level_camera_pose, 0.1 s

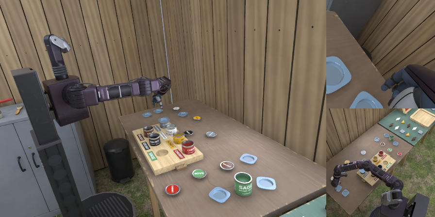R -101 506 1368, -1 100 0, -62 0 78, 47, tips 13 -1 104, 12 80 105, 5 37 62, -8 34 55, -18 33 50. Base. Camera 1374, -4 36 93, 99 12 0
R475627592499600500438500578047t500500500i500500500m500500500r500500500l500500500 B500500500

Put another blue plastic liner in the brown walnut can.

R475628594500600500437500578047i500499500
